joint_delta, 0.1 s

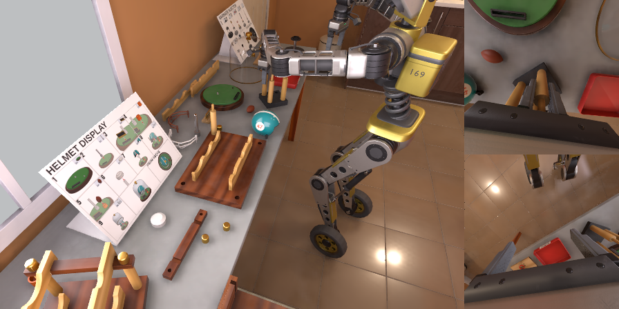R joints 96 43 -79 125 -78 100 -96, 330 -130 250, 0 0 -100, 0 100 0, 110. L joints 79 23 -84 72 -101 89 -117, 533 119 106, 0 0 -100, 25 -97 0, 23. Torso joints 405. Base. Camera -191 1199 785, 49 -56 -67, -75 -66 0

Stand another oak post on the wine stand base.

R500501500501500500500500 L514503506508509515504490
